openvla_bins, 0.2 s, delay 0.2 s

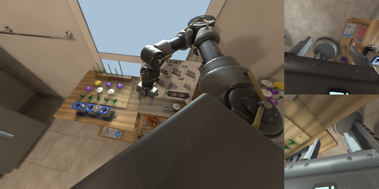R 17 42 604, -10 70 71, 86 42 -29, 69. L -605 230 384, 0 59 81, 24 -78 57, 110. Base. Head -34 54. Camera 648, 0 -59 -81

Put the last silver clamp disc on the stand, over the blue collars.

178 124 133 128 98 87 160 128 128 128 128 128 128 255 128 128 128 128 128
